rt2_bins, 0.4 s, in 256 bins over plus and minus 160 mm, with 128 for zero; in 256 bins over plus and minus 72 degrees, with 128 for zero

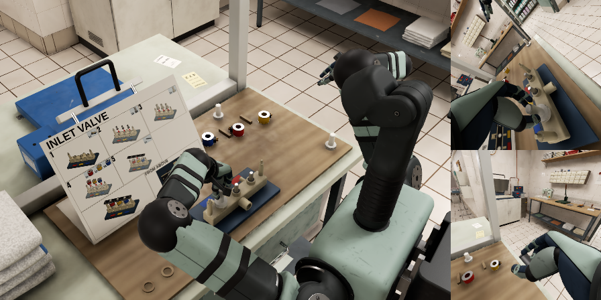R 383 -439 273, 67 22 -71, 33 -94 1, 14, tips 13 21 105, 13 58 106, 5 36 62, -8 34 55. L 443 -38 117, -1 1 -100, -13 99 1, 25, tips 13 -21 105, 20 -58 105, 6 -58 105, -8 -34 54. Camera -71 648 1060, 43 -59 -68, -81 -59 0

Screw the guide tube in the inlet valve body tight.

0 128 128 128 128 128 128 211 128 128 128 128 128 128 128 128 128 128 128 128 127 128 128 129 128 208 180 128 128 128 128 128 128 128 128 128 128 128 128
